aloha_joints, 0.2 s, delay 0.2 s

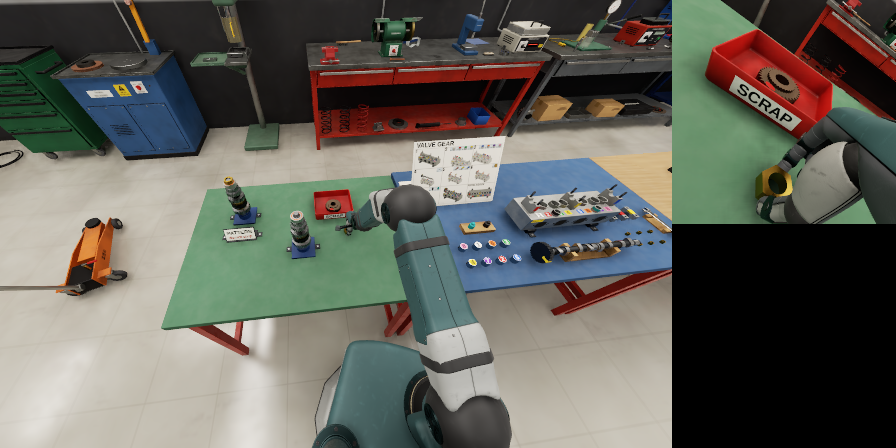R joints -29 61 89 -8 13, 614 331 19, -4 13 -99, 95 32 0, 15, tips 15 25 124, 15 67 125, 6 44 72. Torso joints 696. Base. Camera 12 196 841, 59 19 -79, 30 -95 0
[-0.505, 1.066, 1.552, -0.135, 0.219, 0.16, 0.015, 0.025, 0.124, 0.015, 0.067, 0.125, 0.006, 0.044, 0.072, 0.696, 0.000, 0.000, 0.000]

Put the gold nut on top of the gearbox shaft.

[-0.535, 0.898, 1.636, -0.053, 0.220, 0.00, 0.016, 0.040, 0.120, 0.017, 0.054, 0.122, 0.006, 0.044, 0.067, 0.696, 0.000, 0.000, 0.000]
